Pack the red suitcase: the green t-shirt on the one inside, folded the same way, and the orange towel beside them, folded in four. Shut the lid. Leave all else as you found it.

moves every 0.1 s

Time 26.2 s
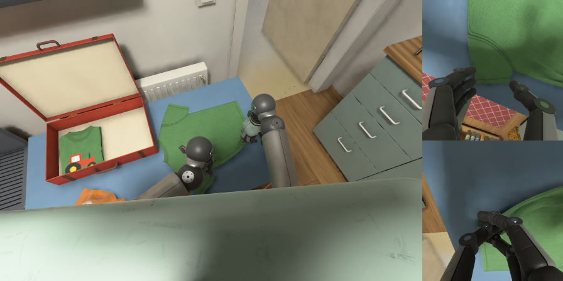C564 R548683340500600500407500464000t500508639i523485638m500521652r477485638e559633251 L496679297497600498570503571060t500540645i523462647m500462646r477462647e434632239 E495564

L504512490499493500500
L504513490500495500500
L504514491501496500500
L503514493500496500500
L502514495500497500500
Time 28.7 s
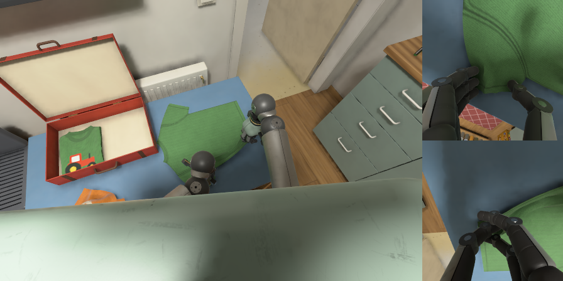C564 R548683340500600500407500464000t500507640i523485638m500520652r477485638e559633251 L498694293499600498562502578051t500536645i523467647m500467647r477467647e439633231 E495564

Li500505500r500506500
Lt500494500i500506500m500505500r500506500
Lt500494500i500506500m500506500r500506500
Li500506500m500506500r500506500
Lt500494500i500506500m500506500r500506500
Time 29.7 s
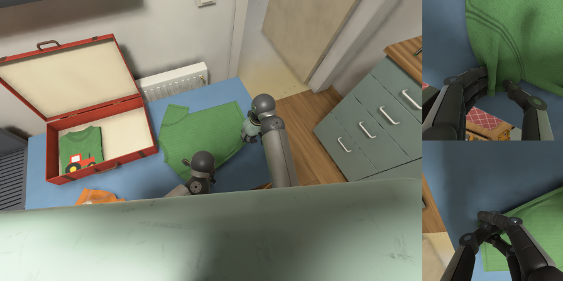C564 R548683340500600500407500464000t500507639i523485638m500521652r477485638e559633251 L498694293499600498562502578024t500526645i523484647m500484647r477484647e439633231 E495564

Lt500494500i500506500m500506500r500506500
Lt500494500i500506500m500506500r500506500
Lt500494500i500506500m500506500r500506500
Lt500494500i500506500m500506500r500506500
Lt500494499i500506499m500506499r500506499
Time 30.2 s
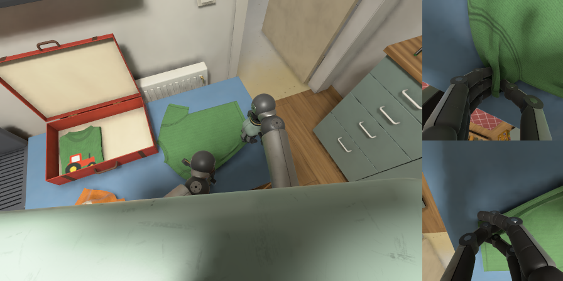C564 R548683340500600500407500464000t500508640i523485638m500521652r477485638e559633251 L498694293499600498562502578010t500520645i523492647m500492647r477493647e439633231 E495564

Lt500494499i500507499m500506499r500506499
Lt500494500i500506500m500506500r500506500
Lt500499500i500505500m500505500
Lt500495499i500502499m500502499r500502499
Lt500489496i500505497m500506497r500505497
L499503498t500484494i500506496m500508496r500506496
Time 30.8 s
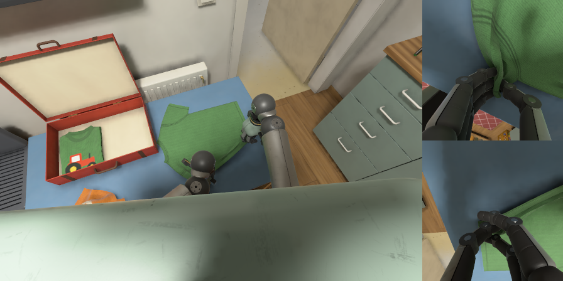C564 R548683340500600500407500464000t500507639i523485638m500521652r477485638e559633251 L498694293498600498562503578002t500517645i523499646m500497647r477500646e439633231 E495564

Li500505498r500505498
Lt500487495
hold
hold
hold
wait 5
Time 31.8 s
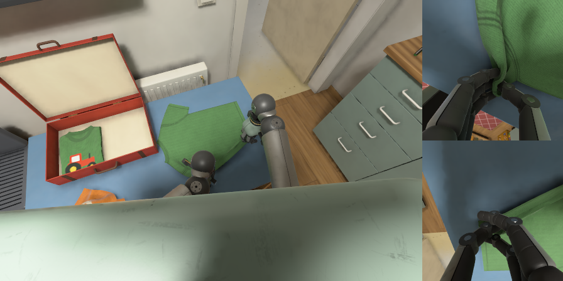C564 R548683340500600500407500464000t500508639i523485638m500521652r477485638e559633251 L498694293498600498562503578001t500515645i523503645m500496647r477504644e439633232 E495564

hold
hold
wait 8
L498497499499501500500
L497491500498502498500
L497486503498502497500
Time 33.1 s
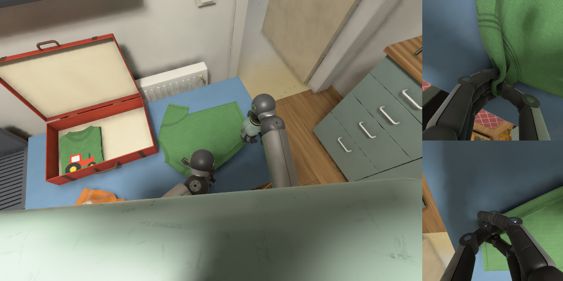C564 R548683340500600500407500464000t500507639i523485638m500521652r477485638e559633251 L498692293499600497563503577001t500514644i523503644m500496647r477504644e439633231 E495564

L497483505498503497500
L496482508498504497500
L495481509497505496500
L494481511496507496500
L494482514496508496500
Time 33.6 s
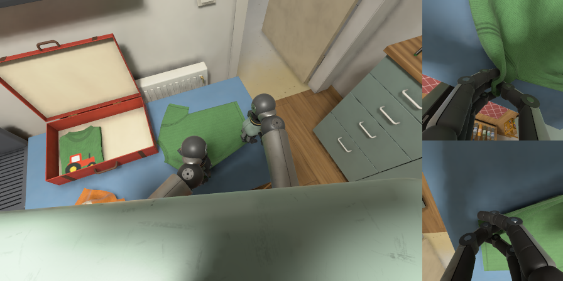C564 R548683340500600500407500464000t500508639i523485638m500521652r477485638e559633251 L495683298506599491570502571001t500514644i523504644m500495647r477504644e442633232 E495564

L493483516496508496500
L492485516496509496500
R500499499 L493487517497510497500
L493488517498510498500
L493490516498510498500e512498513
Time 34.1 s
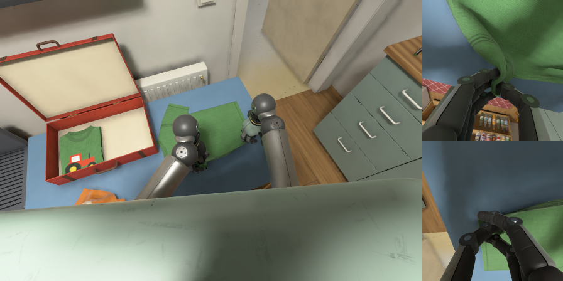C564 R548683340500600500407500464000t500507639i523485638m500521652r477485638e559633251 L492675307510598483581502558001t500514644i523504644m500495647r477504644e447633239 E495564

L494491516498509498500r500501499e523498505
L494493513498508498500e535497497
L496496506500505499500e528498495
L499499501r500501500
Lt500489495
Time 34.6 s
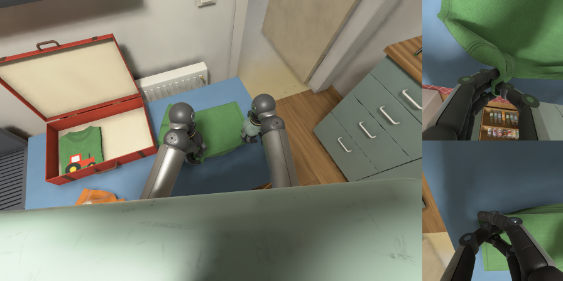C564 R548683340500600500407500464000t500508639i523485638m500521652r477485638e559633251 L489672312510597480588501548001t500513644i523504644m500495648r477504644e459632238 E495564

hold
Li500502499
L500499500500500500500
hold
hold
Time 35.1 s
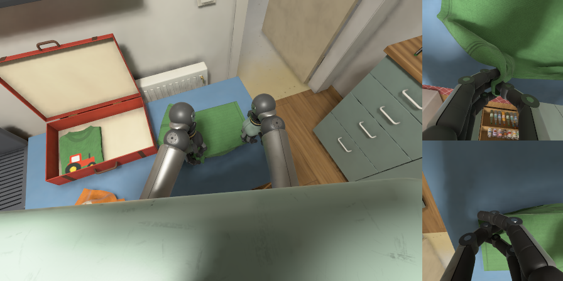C564 R548683340500600500407500464000t500507639i523485638m500521652r477485638e559633251 L489672313510597480588501548001t500513644i523504644m500495648r477505644e459632239 E495564

hold
hold
R499499501499500500500 L498500502501502500500
R499499503498500499500 L497500505502503500500
R498500504498500499500 L496499508502504501500
R498500505498500499500 L496500509502506501500
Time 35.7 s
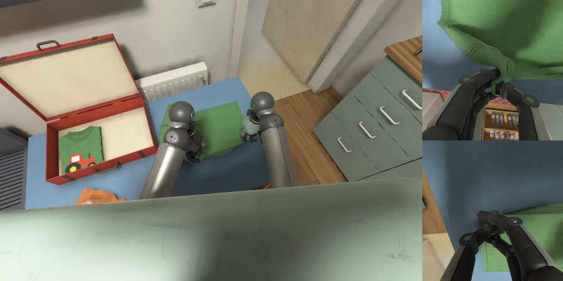C564 R548683341501600498407500464000t500508639i523485638m500521652r477485638e559632254 L488672315509598482589501545001t500513644i523504644m500495648r477505644e458632240 E495564

R498500505497500499500 L495500511503507501500
R498500506497500499500 L495500512503507501500
R497501506497500499500 L494501513503507501500
R497501507496500498500 L494502514504507501500
R497502507496500498500 L493502516504508500500
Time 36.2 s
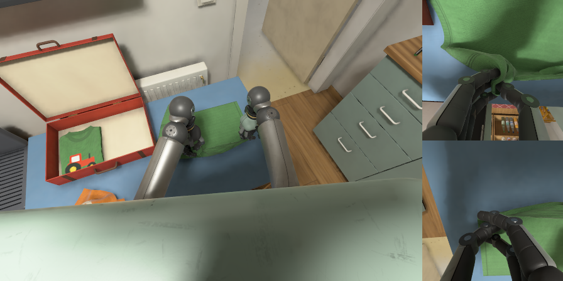C564 R547684345503600491407500464000t500507639i523485638m500521652r477485638e558631261 L486673322504599486595500532001t500513644i523505644m500495648r477505644e457631245 E495564

R497502508496500498500 L493503517503509500500
R497502507496500499500 L493505518502509500500
R497502506496500499500 L493508517501508500500
R497503506497499498500 L492510517501508500500
R498503506497499498500 L493511516501509500500
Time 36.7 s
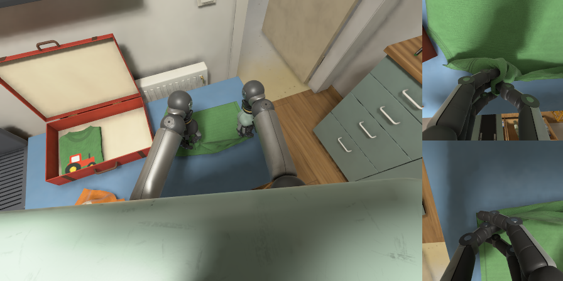C564 R545686349507598484407500463000t500508639i523485638m500521652r477485638e558628269 L482677332502599488599500517001t500513644i523505644m500495648r477505644e457630251 E495564

R498503506496500499500 L494511515501508500500
R498503505497501499500 L495511513501507500500
R498503504497500499500 L495511511501507500500
R498503504497500499500 L496511508501506500500
R498503504498500499500 L497510507501505500500
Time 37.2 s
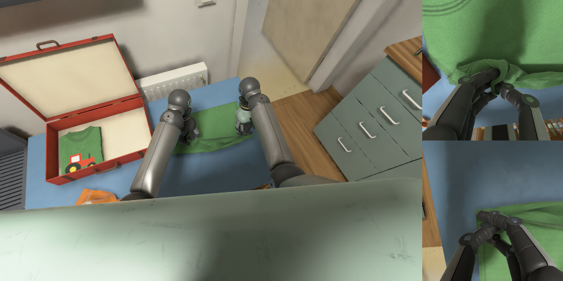C564 R544688352509597477407500464000t500508639i523485638m500521652r477485638e557625277 L479683339500599489600500503001t500513644i523505644m500495648r477505644e457628257 E495564

R499502502499500499500 L497508505500504500500
L498504502
R500499500
hold
hold
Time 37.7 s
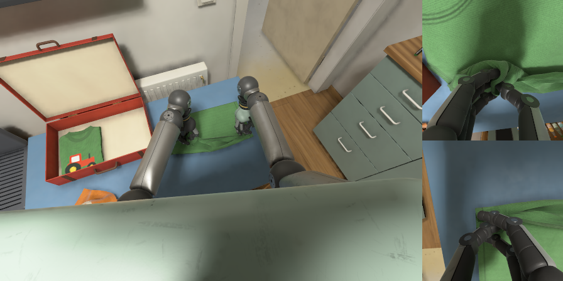C564 R544689353509597476407500464000t500507639i523485638m500521652r477485638e557624278 L478686341500599489600500500001t500513644i523505644m500495648r477505644e456628259 E495564

hold
Li500497500r500497500
hold
Li500497500r500497500
Li500492503r500493503
Lr500492503
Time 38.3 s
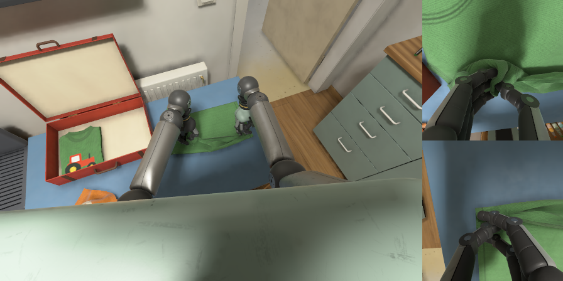C564 R544689353509597476407500464000t500508639i523485638m500521652r477485638e557624278 L478686341500599489600500500001t500513644i523501644m500494648r477501644e456628259 E495564

L500499500500501500500i500492503r500492503
Li500493503r500493503
Li500493502r500493502
Li500493502r500494502
Li500494501r500494501
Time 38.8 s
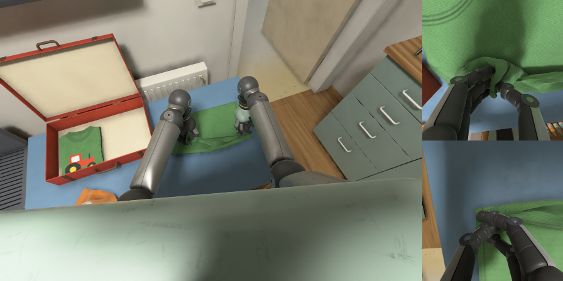C564 R544689353509597476407500464000t500507639i523485638m500521652r477485638e557624278 L478686341500599489600500499001t500513644i523488649m500494648r477489649e456628259 E495564

Li500494501r500494501
Li500494501r500495501
Ri500509501r500509501 Li500494501r500494501
Ri500510502r500510502 Li500494501r500494501
Ri500511504r500511503 Li500494501
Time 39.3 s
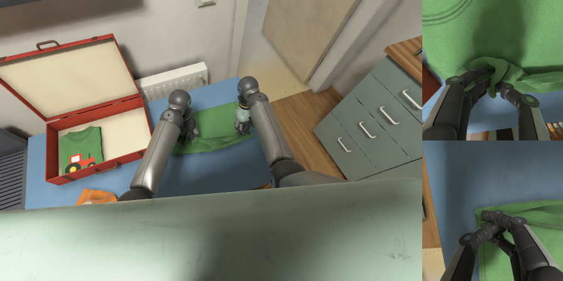C564 R544689353509597476407500464000t500508639i523492639m500521652r477492639e557624278 L478686341500599489600500499001t500513644i523480650m500494648r477481650e456628259 E495564

Ri500518509r500518509 Li500494500r500495500
Ri500518508r500518508 Li500495500r500495500
Ri500519507r500519507 Li500495500r500495500
Ri500517505r500517505 Li500494500r500494500
Ri500517503r500517503 Li500494500r500494500
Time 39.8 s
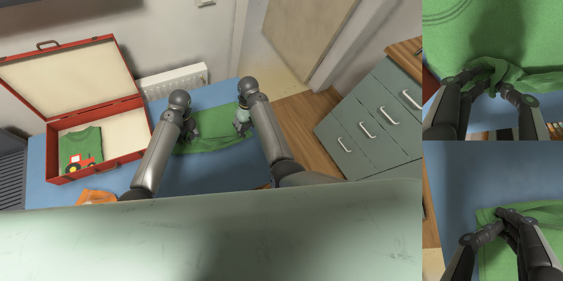C564 R544689353509597476407500464000t500511638i523517649m500521652r477516649e557624278 L478686341500599489600500499001t500513644i523472650m500494648r477474650e456628259 E495564

Ri500516502r500516502 Li500494500r500494500
Ri500515501r500515501 Li500494500r500494500
Ri500515500r500515500 Li500494500r500494500
Ri500514499r500515499 Li500494500r500494500
Ri500514498r500515499 Li500494500r500494500
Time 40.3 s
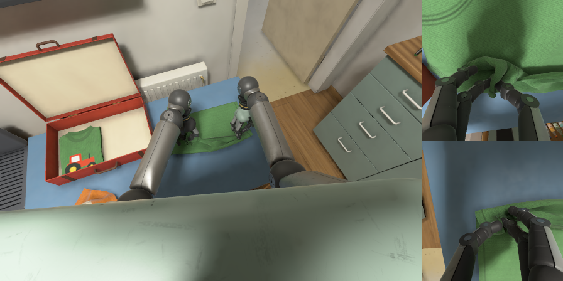C564 R544689353509597476407500464000t500508639i523539650m500521652r477538650e557624278 L478686341500599489600500499001t500513644i523463650m500494648r477465650e456628259 E495564

Ri500514498r500515498 Li500494500r500494500
Ri500514497r500515497 Li500495500r500494500
Ri500512497r500513497 L500499498i500495499r500494499
R500498497i500508498 L501495495501498500500i500495499r500495499
R501496495501500501500 L502492492502496500500i500495499r500495499
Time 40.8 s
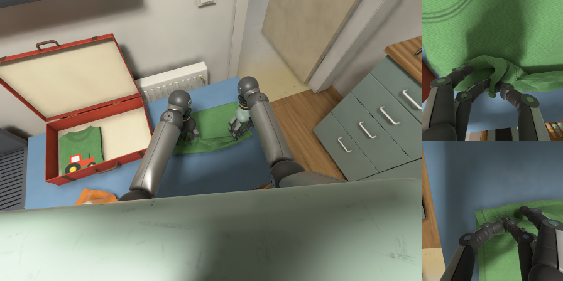C564 R544689352509597476407500464000t500510638i523556647m500522653r477557647e557624278 L479685340500599490600500501001t500512644i523456650m500494648r477457650e456628258 E495564

R502495494502500501500 L503489489502495500500i500495499r500494499
R502495494503500501500 L504489487502494500500i500495499r500494499
R503495493503500501500 L504488488502494500500i500495499r500494499
R503495493503500501500 L504489487502494501500i500494499r500494499
R503495493503500501500 L505489486502493501500i500495499r500494499
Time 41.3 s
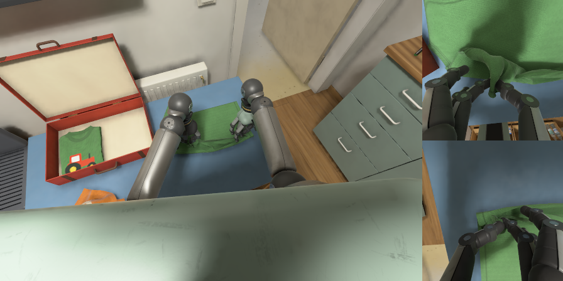C564 R546686349507598482407500464000t500511637i523557647m500521652r477557646e558627272 L481679334500600494599500512001t500512644i523448648m500494648r477449648e455630251 E495564

R503495492504500501500 L505491484502492500500i500495499r500494499
R503496491504500501500 L506492484502492500500i500495499r500495499
R503497490504500501500 L506494482501492500500i500496499
R504497490504500501500 L506495482501491500500r500498499
R505497489503500501500 L506496482501490501500
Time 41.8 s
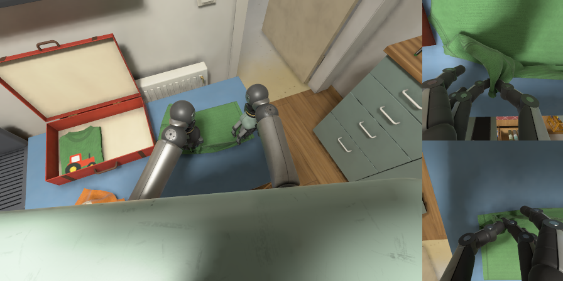C564 R548685345505599489407500464000t500511637i523557647m500521652r477558646e559630263 L484676325501600497596500528001t500512644i523443647m500494648r477443647e452632244 E495564

R505497488503500502500 L507496482501490501500e496502488
R505498488503500502500 L507496482501491500500
R505498487503500501500 L507496481501490500500
R505499487503500501500 L507498481501489500500
R505499487503500501500 L508499481501490500500
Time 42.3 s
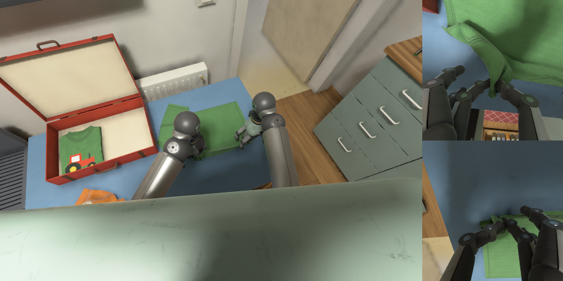C564 R550684339502600494407500464000t500511637i523557647m500521652r477558646e559632254 L488674315500600499589500546001t500512644i523443647m500494648r477443647e448633237 E495564

R505500488 L508500480500490500500
R505501488502500500500 L508503480500490500500
R505503488502500501500 L508507479500490500500
R506503489502500501500 L508510479500490500500
R505504489502500500500 L508512479500490500500
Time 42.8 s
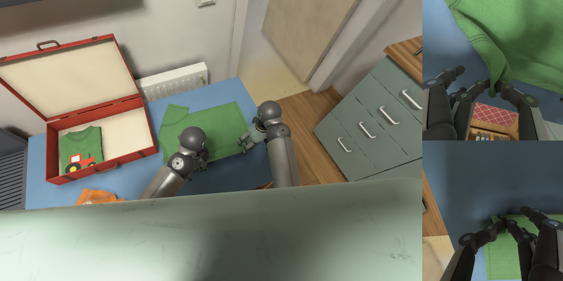C564 R553685333500600498407500464000t500511637i523557647m500521652r477558646e559633246 L493678305500600500579500562001t500512644i523443647m500494648r477443647e443633232 E495564

R504504490502500500500 L507512481500491500500
R504504490 L507512482500492500500
R504504491 L507511483500493500500
R504504491 L507510484499495500500e493499499
R503503492 L506510486499496501500e493499503
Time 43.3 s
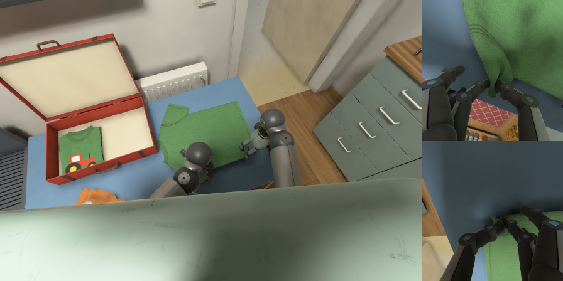C564 R556688328500600499407500464000t500511637i523557647m500521652r477558646e560633240 L497684296500600499570501571001t500512644i523443647m500494648r477443647e439633229 E495564

R503504492 L505510487500496501500e494499502
R503503494 L505510487500497500500e496500501
R503503494 L504509488500497500500e497500501
R502503494 L504508490500497500500e499500501
R502503495 L504507491499498500500
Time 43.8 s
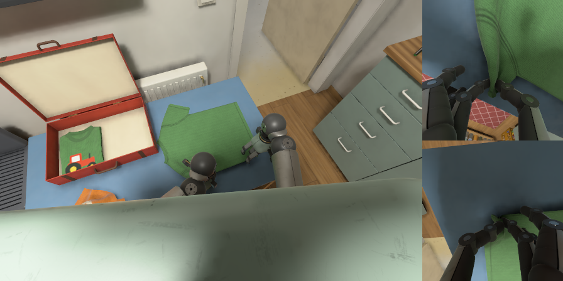C564 R557690326500600499407500463000t500511637i523557647m500521652r477558646e561633236 L499690290499600499566501576001t500512644i523443647m500494648r477443647e437633230 E495564

L502504494
R501500498 L501501498500499500500
R500499499
hold
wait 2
R500501499t500496500i500474502m500479490r500474502 L500501499t500509501i500529500m500493499r500529500
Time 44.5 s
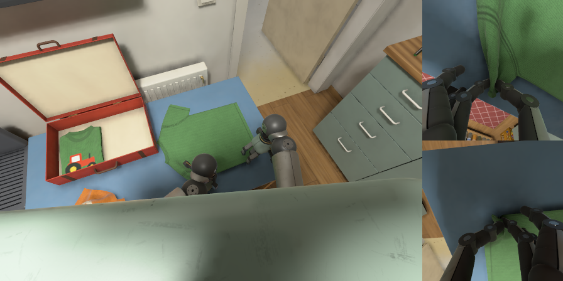C564 R557690325500600499407500463000t500511637i523557647m500521652r477558646e561633236 L500690290499600498565502576000t500512644i523443647m500494648r477443647e437633229 E495564

R499503499t500456508i500469500m500506492r500468500 L500503499t500527501i500526500m500469497r500526500
R499505499t500443506i500476499m500511491r500476499 L500505498t500535500i500517499m500466496r500517499
R499505499t500442503i500494498m500519492r500494498 L500505499t500526500i500500499m500471498r500500499e501500503
R499504499t500475501m500513500 L499505499t500511500m500488500e501500503
R499503499t500497501i500503500m500505503r500503500 L499504500t500501500m500498501e502500500
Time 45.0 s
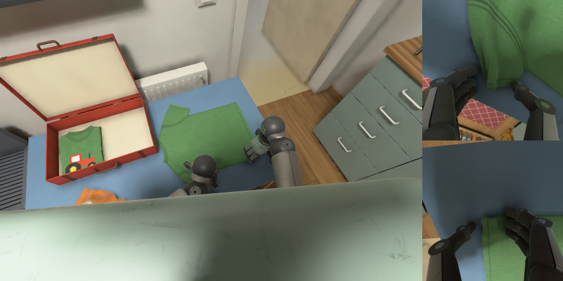C564 R557693325500600499407500463059t500457643i523531646m500533643r477532646e562633236 L500693289499600498565502576064t500542645i523463647m500460645r477463646e438633229 E495564

Rt500508501 Le501500499
R500500499t500507501 L500500499t500498500m500502501
hold
hold
hold
R501500500t500501500 Lt500499500
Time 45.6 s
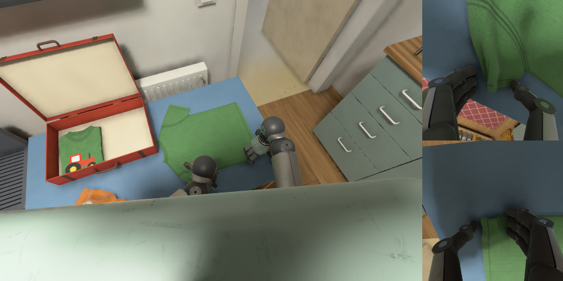C564 R557693325500600499407500463051t500465645i523533647m500534646r477533646e562633236 L500694289499600498565502576061t500540645i523462647m500462647r477462646e438633229 E495564

hold
R501499500
R501499499501500500500m500499500 Lt500499500
Rr500501501
R501500499 Lt500498500
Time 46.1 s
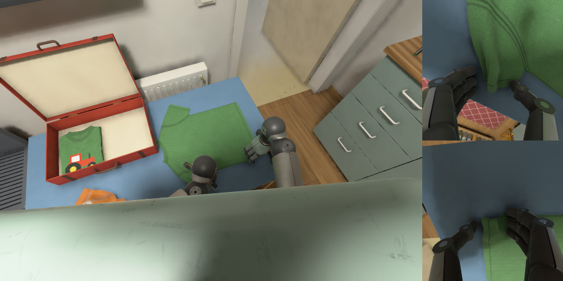C564 R557693325500600500407500463051t500465645i523533647m500533646r477533647e562633235 L500694289499600498565502576060t500540645i523462647m500462647r477462646e438633229 E495564

R501500500
R501500500
Rr500499499
R501500500
hold
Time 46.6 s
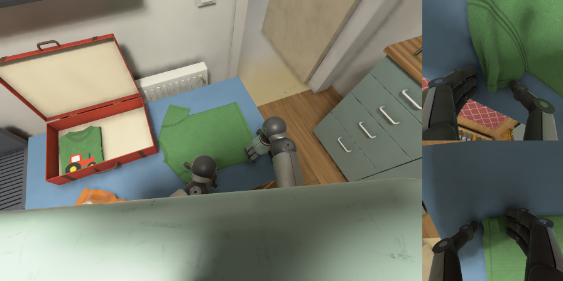C564 R558694326500600500407500463051t500465645i523533647m500533646r477533646e562633236 L500694289499600498565502576059t500539645i523462647m500462647r477462646e438633229 E495564

hold
R500499499 Lt500500501
hold
hold
Lt500501500
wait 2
Re494500505
Rr500500501
Re493500507
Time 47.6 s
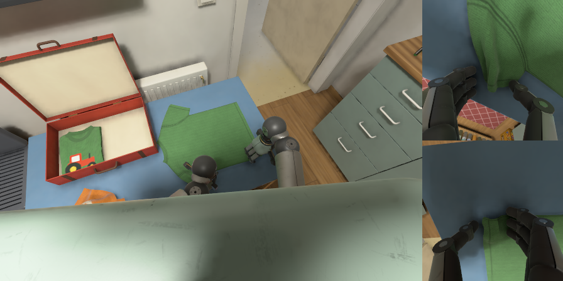C564 R558693326500600500407500463051t500465645i523533647m500533646r477533646e560633237 L500694289499600498565502576059t500539645i523462647m500462647r477462646e438633229 E495564

hold
Re493499509 Lt500501499
R499497499502500501500 L500498499501501501500
R499494498504500502500 L501495499503502502500
R499491497507500503500 L501491499504503503500
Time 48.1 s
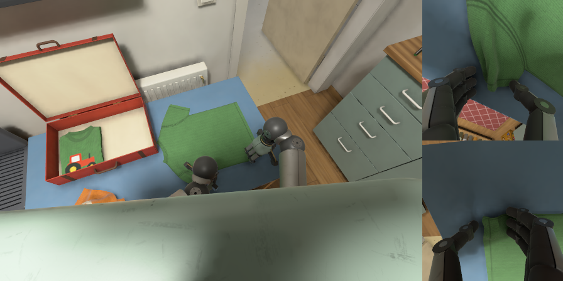C564 R558692325499600503407500464050t500465645i523533647m500533646r477533647e557633238 L500693289498600500566501575060t500540645i523462647m500462647r477462646e436633231 E495564

R499489497509500504500 L501490498504504504500
R499490496510500504500 L501490497505504505500
R499491497511500504500 L502490497506504505500e486494530
R499493497512500504500 L501492497506505505500e489492532
R499494496513500505500 L501493497506505505500e493491534
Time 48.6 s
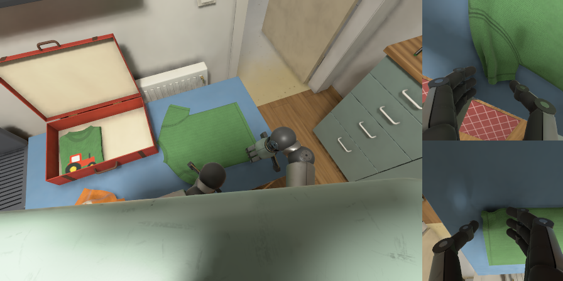C564 R557688324492597522407500463050t500465645i523533647m500533646r477533647e559632226 L501688288489599511572500570060t500540644i523462647m500462647r477462646e428630246 E495564

R500495495513500505500 L502494497506505505500e497491535
R499496495513500505500e532492469 L503495496506505505500e500490536
R498497496513500505500 L504495496506505505500e505488536
R498497496513500505500 L503496496505505505500e510487537
R498497496512500505500 L501497497505504504500e514486536
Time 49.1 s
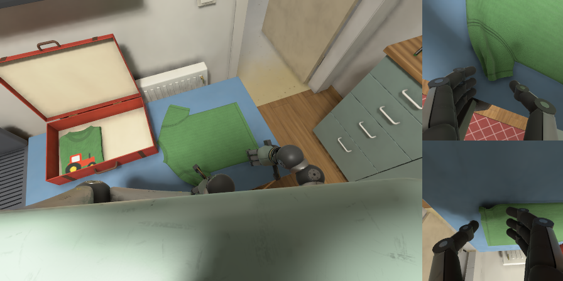C564 R556686323483588544407500463050t500465645i523533647m500533646r477533647e572628211 L502685287482595524578500563060t500540644i523462647m500462647r477462646e429624267 E495564

R498498496511500504500 L500498497505504504500e515486531
R498499497509500503500 L501498498504504504500e516488526
R499500497508500503500 L501499498503503503500e516490520
R499499497 L500499498502502502500
R500499498502500501500 L500499499
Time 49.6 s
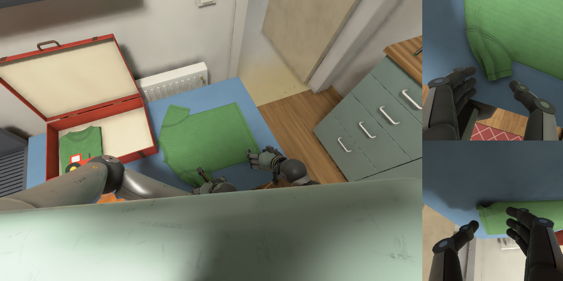C564 R555685322478579557407500463050t500465645i523533647m500533646r477533647e573624202 L502685287478592532582500558060t500540644i523462647m500462647r477462646e436617280 E495564

hold
hold
hold
Lt500502502i500494501m500497501r500494501
Lt500513504i500476501m500487503r500475501
Lt500524503i500456495m500474502r500453494
